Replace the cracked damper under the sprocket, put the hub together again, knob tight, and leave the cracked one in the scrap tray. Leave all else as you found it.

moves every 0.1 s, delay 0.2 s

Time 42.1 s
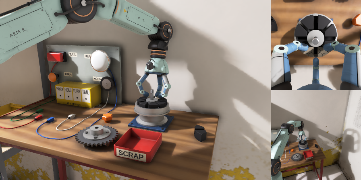C516 R518568461490597477439512578046t500469633i527515632m473515633e457485424

R501504500500500500500
Ri500501502
Rt500504501i496499502m504497500
hold
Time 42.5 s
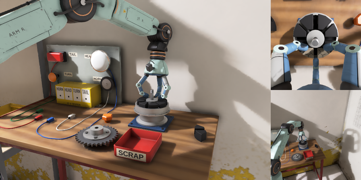C516 R518569461491597478439512578046t500469632i527515631m473515633e457484424

Ri496499501m504497500
Rt500505500i496498501m505498500
Ri496498500m501500500
Rt500499500
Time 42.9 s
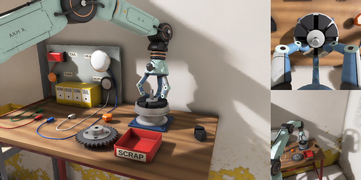C516 R518569461491597478439512578040t500472633i525514632m476513633e457485424

Rt500502499i497498499m504497498
Rt500506496i491495495m511494494
R500504500t500512494i485492491m516491490
Rt500513494i484492491m516491490
Ri484491491
hold
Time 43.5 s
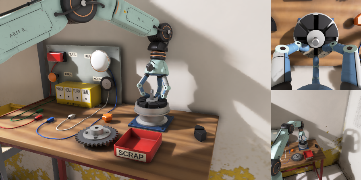C516 R518569461491597478439512578036t500472632i524513632m479512632e457485424

Rt500513494i484491491
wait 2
R500501500
R500498500
R500495500
R500493501t500509496i488493494m510494495
R500491501t500510495i487492492m511493494
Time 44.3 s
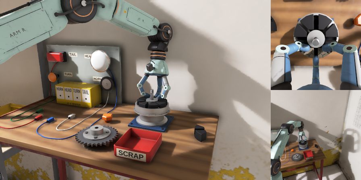C516 R518569461491597477439513578035t500473633i523513632m480512632e457484424

R499490501t500511494i486491491m513493493
R499490500t500512493i486490490m514492491
R500488500t500513493i485490490m515492491
R500488500m513493493
